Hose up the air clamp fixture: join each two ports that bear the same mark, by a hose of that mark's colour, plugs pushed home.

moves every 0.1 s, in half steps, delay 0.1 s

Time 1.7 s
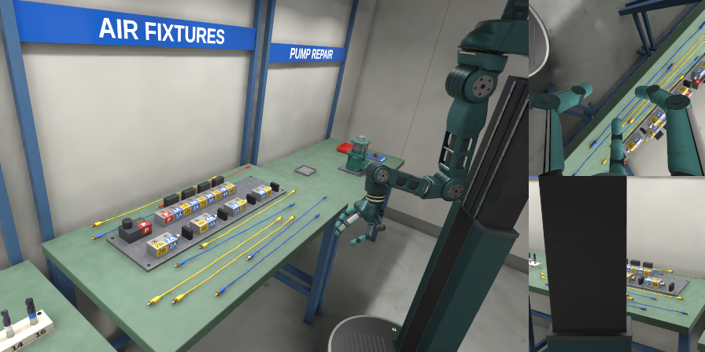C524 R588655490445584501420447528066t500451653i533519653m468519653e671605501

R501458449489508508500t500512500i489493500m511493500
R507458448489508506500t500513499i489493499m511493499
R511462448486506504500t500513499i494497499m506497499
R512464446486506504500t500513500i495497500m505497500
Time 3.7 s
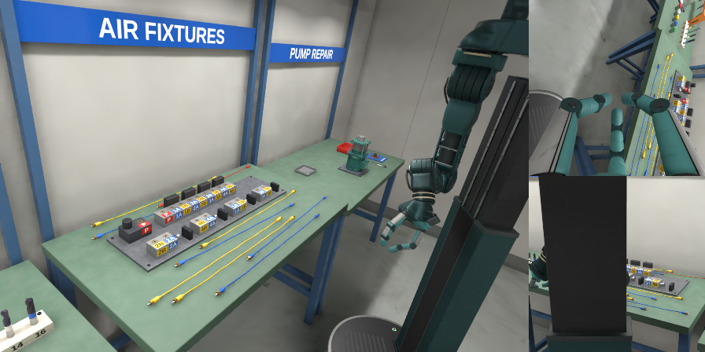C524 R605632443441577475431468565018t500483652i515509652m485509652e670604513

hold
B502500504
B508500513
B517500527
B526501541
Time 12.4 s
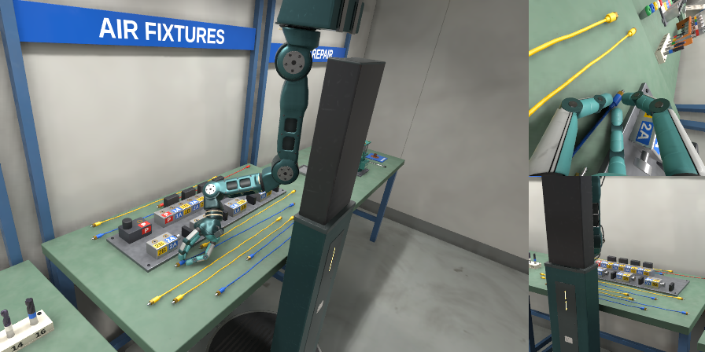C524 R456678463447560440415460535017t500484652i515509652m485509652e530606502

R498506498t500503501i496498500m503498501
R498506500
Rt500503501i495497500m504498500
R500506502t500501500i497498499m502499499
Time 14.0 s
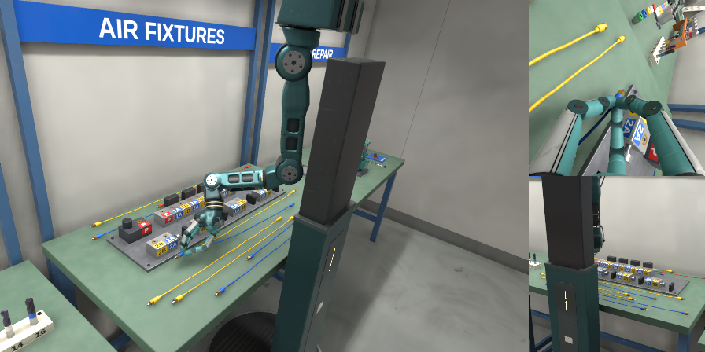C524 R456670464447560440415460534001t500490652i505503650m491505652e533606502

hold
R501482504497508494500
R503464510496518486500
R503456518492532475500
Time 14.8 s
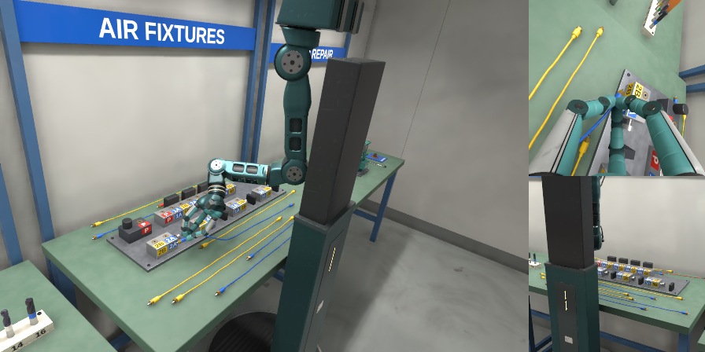C524 R456659471448572455426488566001t500490652i505503650m491505652e538605501

R499470551485562450500
R502474552483562450500
R504476554483562452500
R506478558481562452500
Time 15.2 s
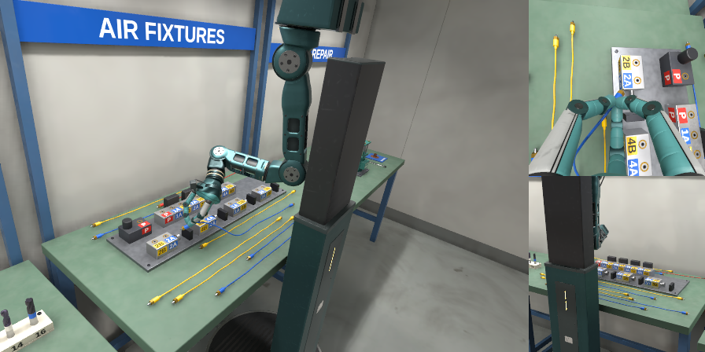C524 R456653481459585466463518591001t500490652i505503650m491505652e537605498

R509480559481562452500
R511482563479564453500
R511482563477562455500
R511484563475562455500
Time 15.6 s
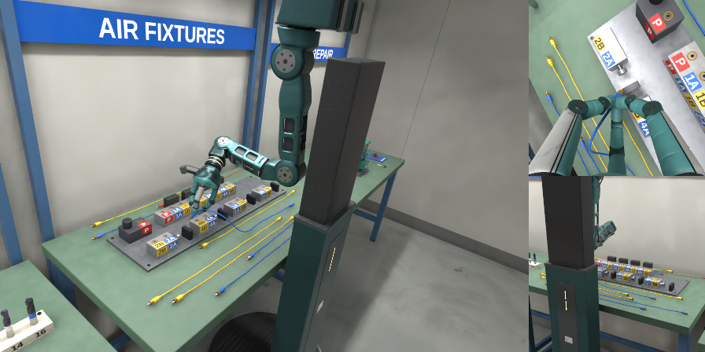C524 R459649494475592469515536592001t500490652i505503650m491505652e534606497

R511486563475560453500
R514490565473560453500
R512492565473560455500
R513502561474556457500
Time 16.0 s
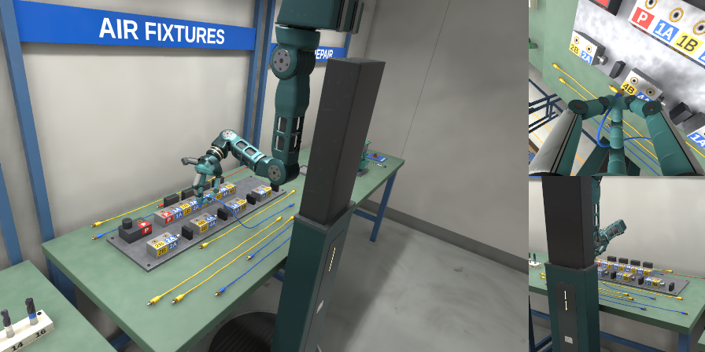C524 R461646507490590458564538567001t500490652i505503650m491505652e528606498

R512512555476550461500t500507497i495497497m510495495
R508528541481538470500t500506497i496498498m508495495
R506542525487526482500
R504544512495512491500
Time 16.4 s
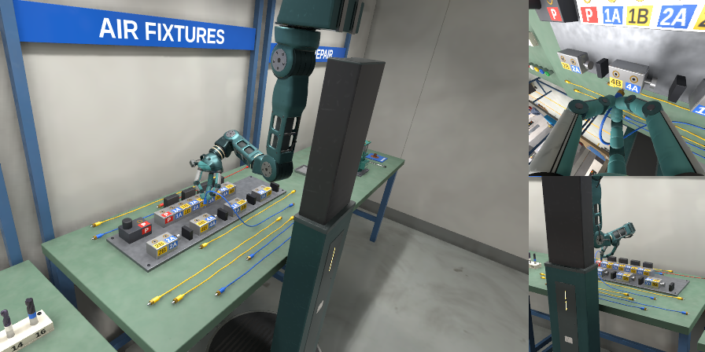C524 R463650517496584446589527537001t500490652i505503650m491505652e523607503

R501534504t500505497i497498498m507496496
R500520500
hold
R500502500t500506498m508495496
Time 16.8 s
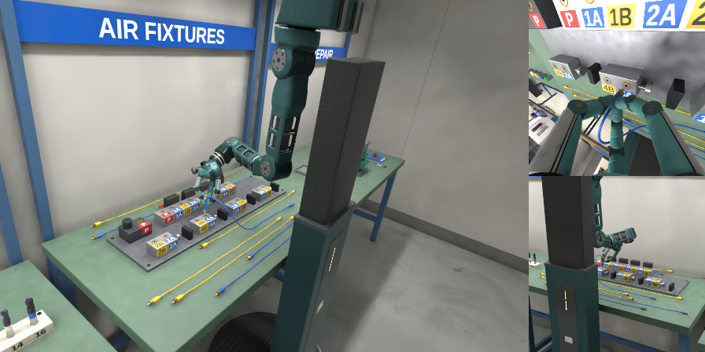C524 R464656518497584445591526533001t500490652i505503650m491505652e522607504

hold
hold
Rt500506497
Rt500505497i498499499m507496496
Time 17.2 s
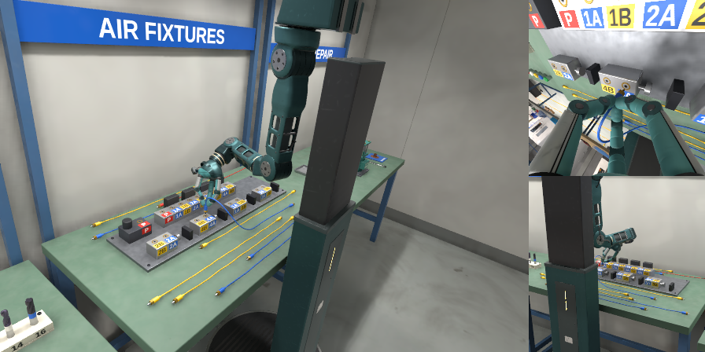C524 R464656518496584446591526533001t500490653i505503650m491505653e522607504

Rt500504498i499499500m506497497
R500502500i499500500m505497497
R499506504496500501500
R497510507492500501500
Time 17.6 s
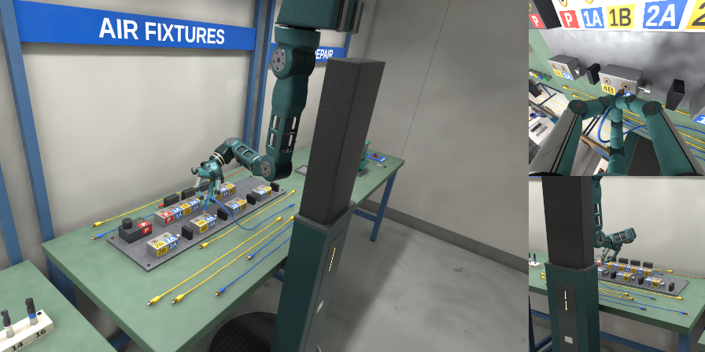C524 R464656518496584445591526533002t500489652i505503651m491505653e522607504

R500512502
R503512495
R503510495
R500506498502500500500
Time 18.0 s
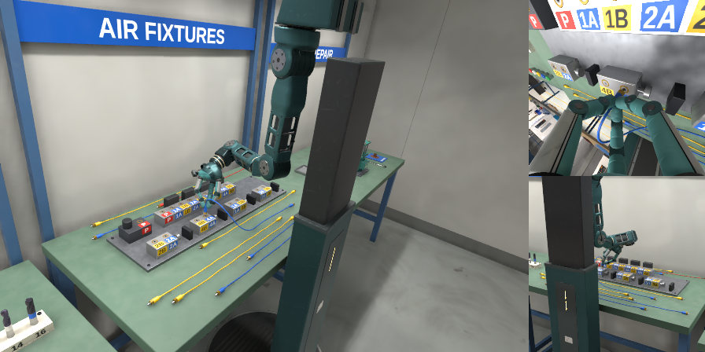C524 R464659519496582443591527533002t500489652i505503651m491505653e521606505

R500502498518500497500
R499500496532500497500
R499502494538500496500
R499502494536500497500
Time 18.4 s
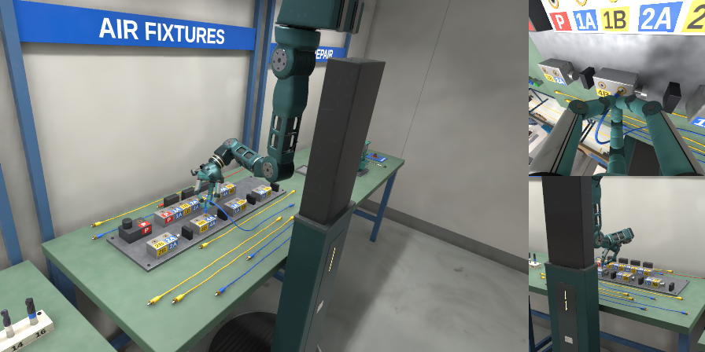C524 R464659518497589455591521536001t500490652i505503651m491505653e524607502

R500502498522500499500
R500504500i498499499m506496497
R498504502502502500500t500504498i497498498m507496496
hold
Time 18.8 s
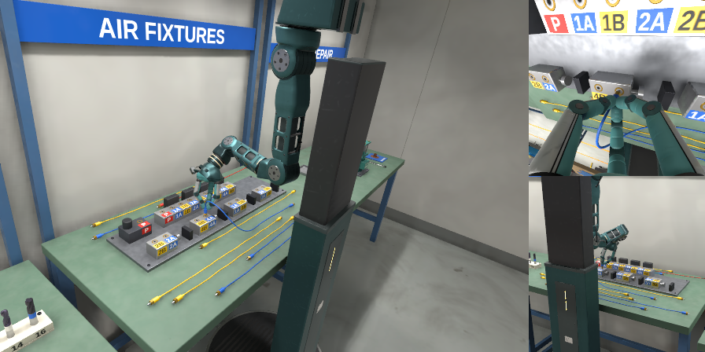C524 R464659518498594467591516539001t500490652i505503651m490506653e528606498

hold
R500504500t500505498i496498498m508495496
Rt500506497i495497497m510494495
hold
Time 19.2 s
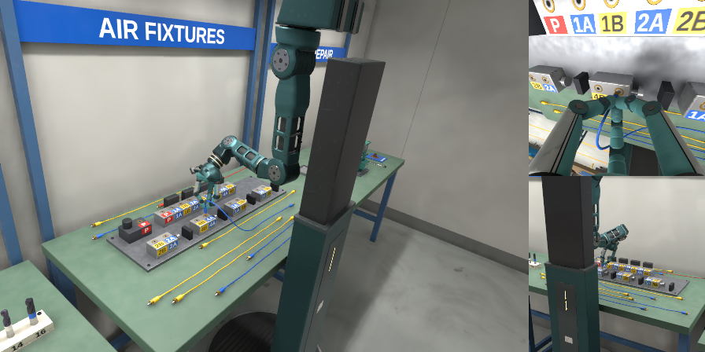C524 R464659518498594467591515538001t500490652i505503650m490506653e528606498

R500506500
R500514500
R500524500
R500530498t500505498i496498498m509495495
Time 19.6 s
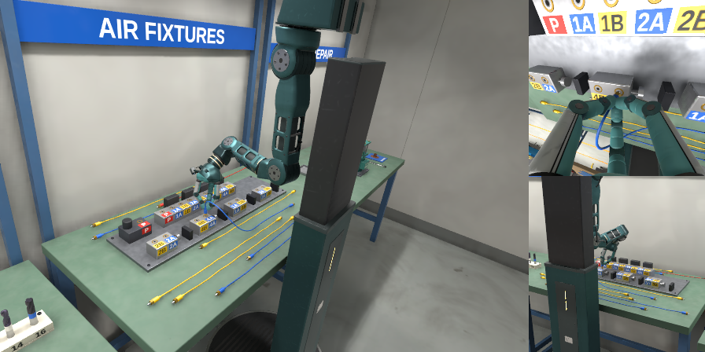C524 R464660518498594467591516538001t500491652i505503650m490506653e528606498

R500534498t500506497i495497497m510494494
R502534498t500508496i494496496m512493493
hold
R499508496
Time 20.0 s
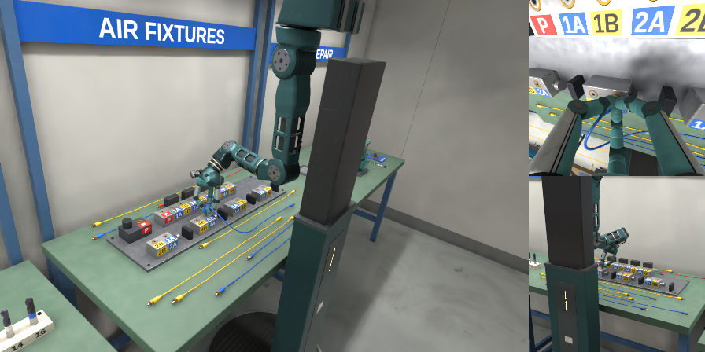C524 R464664518498594467591515538001t500490651i504502650m490506652e528606498

R499504496
R499492496i494496496
R498482498
R498478498
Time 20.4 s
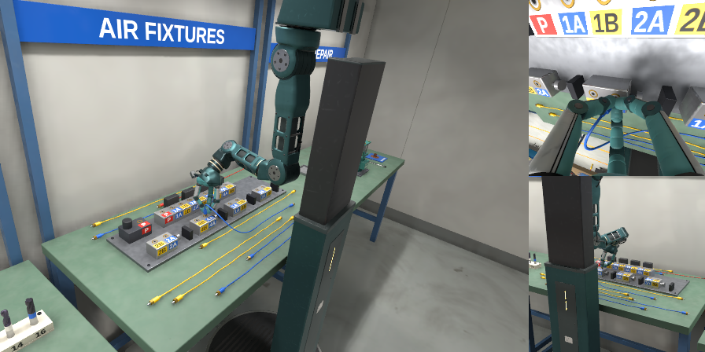C524 R464663518498594467591515538000t500490652i504502650m491505652e528606498

R500482500
Rt500499502i504502503m499501501
hold
Rt500499501
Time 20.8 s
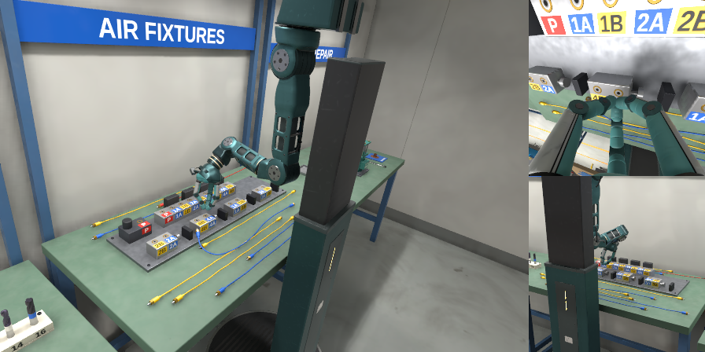C524 R464660518498594467591515538001t500490652i506504651m492505652e528606497

hold
R500496498502500500500t500498499i502501500m498501500
R502482486508500501500t500492500i507504500m493504500
R504466473514500500500i507504500
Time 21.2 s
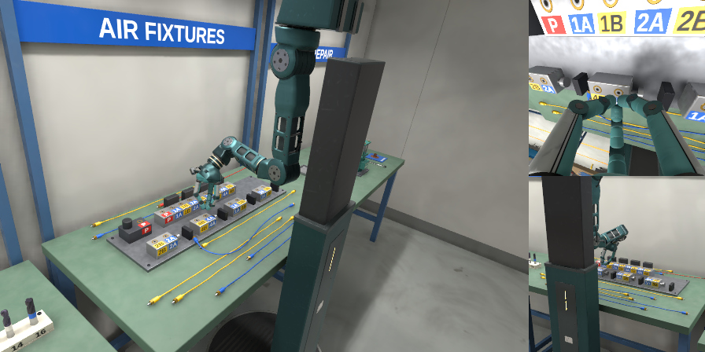C524 R464659518498595468591515538004t500489652i509505653m491505652e528606497

R505458465516500500500
R505460465514500498500
R503476477510500499500
hold
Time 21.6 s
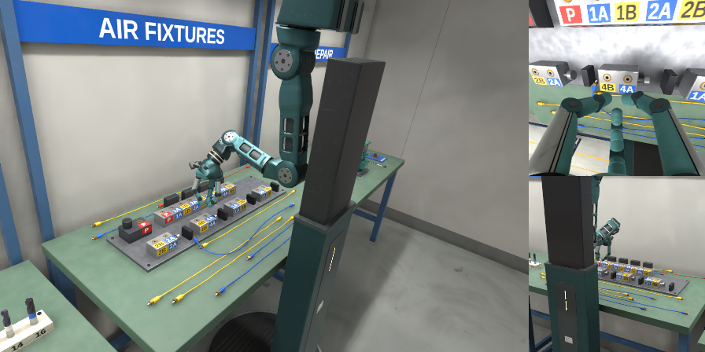C524 R465651511499598479591510540018t500482653i515509653m485509652e535605494

hold
hold
hold
hold
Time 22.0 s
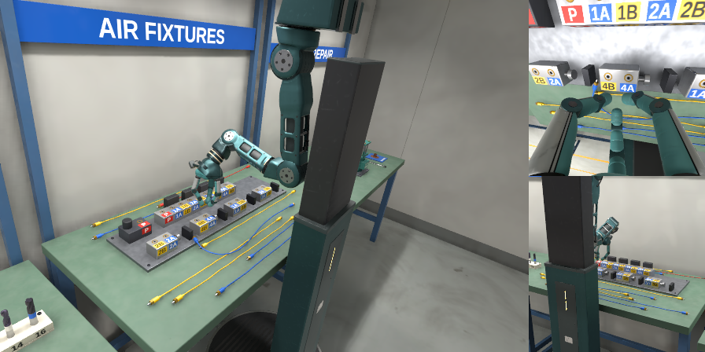C524 R465651511499598480591510540019t500482653i515509653m485509652e536605494

R495480493508494499500
R487460484518488499500
R477442467532478499500
R473436453545470502500
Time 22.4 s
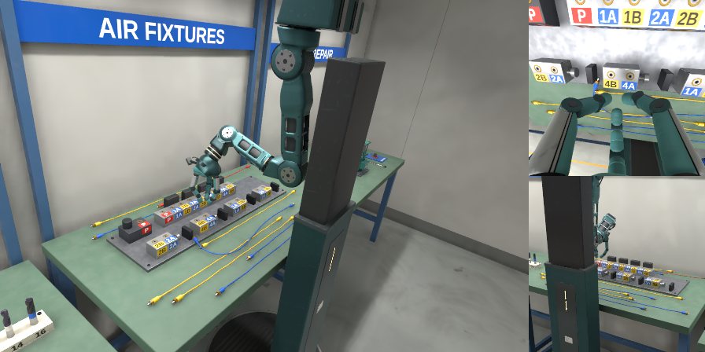C524 R463646509500599488589505546019t500482653i515509653m485509652e536605495

R473434443552466507500
R479436438554466508500
R482434436554468510500
R486434435553468514500
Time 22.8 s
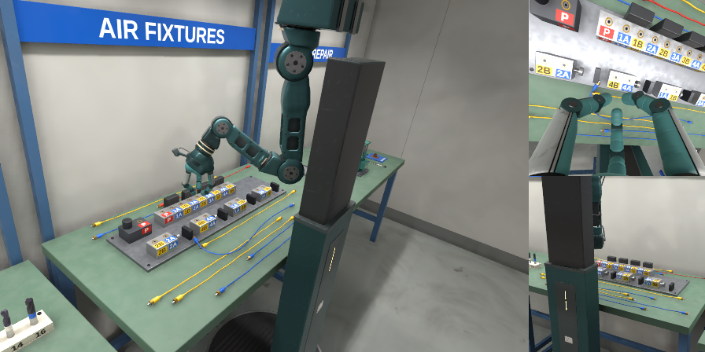C524 R458632498494597525576488564019t500482653i515509653m485509652e534606503

R490434435553468516500
R498432434556468520500
R502432433554468520500
R508440442545472520500
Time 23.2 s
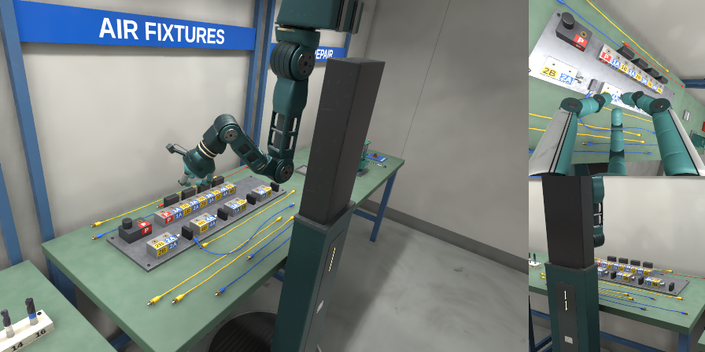C524 R456617486472578556563471572019t500482653i515509653m485509652e524607502

R507452454537480517500
R506464469528486512500
R503476479517490508500
R503488490509494505500
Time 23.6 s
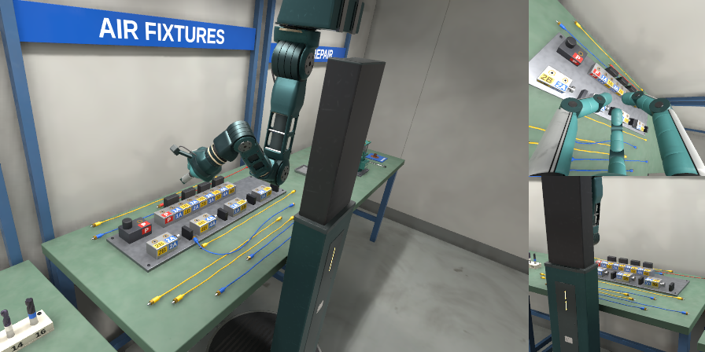C524 R457607477456558568557459572019t500482653i515509653m485509652e520606496

hold
R500500500500500500500
hold
hold
hold
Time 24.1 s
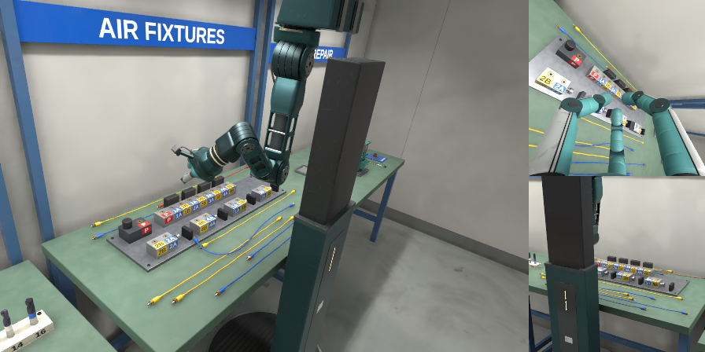C524 R457606476454556569556458572019t500482653i515509653m485509652e520606496

R500506500
R500516500e500516500
R500532500e500534498
R500544500e500546500
R500554500e503546506
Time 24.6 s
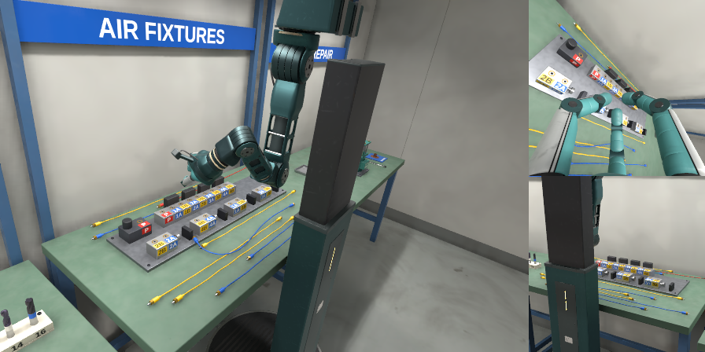C524 R457610476454556569556459572019t500482653i515509653m485509652e520609496

R500554500e503544506
R500546502e500544502
R500544502e500544500
R500544500e500544500
